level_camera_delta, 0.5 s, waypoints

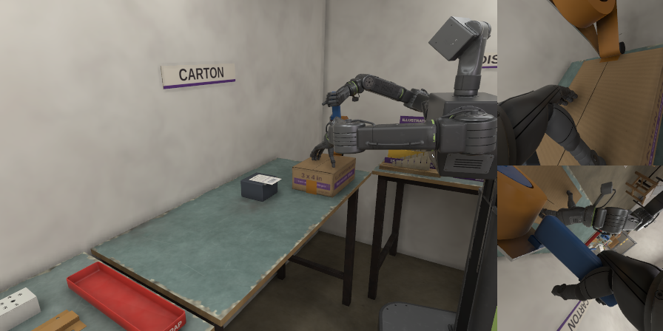R 323 171 1429, -93 15 34, -25 41 -88, 3, tips 38 15 105, 16 29 67, 5 32 68, -8 24 65, -17 25 64. L 316 422 1330, -1 100 2, 38 3 -92, 81, tips 13 19 98, 18 -97 100, 3 -98 100, -10 -98 97, -24 -95 80. Base. Camera 531, -1 30 95, 100 4 0

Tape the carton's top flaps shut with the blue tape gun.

R463508453507501495497t497510500i500499493m500499490r500499492l503499492 L499507499500499500500t507495502i500500500m499505502r500500501l500500500 B500500500
